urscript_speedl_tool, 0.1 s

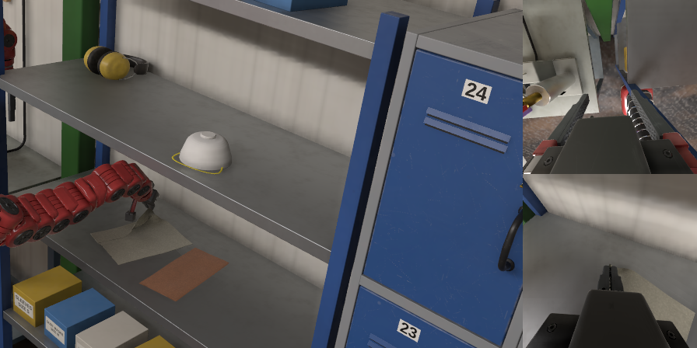R -202 1000 1804, 11 69 71, 95 13 -28, 2. L -679 821 1949, 0 100 0, 77 0 -64, 80. Camera 1057, 6 43 90, 99 -13 0

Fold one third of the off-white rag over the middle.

speedl(in_tool([-0.002, 0.043, -0.001, 0.12, 0.01, 0.58]), a=5) # right
rq_move(255) # right
speedl(in_tool([0.000, 0.000, 0.000, 0.00, 0.00, 0.00]), a=5) # left
rq_move(0) # left
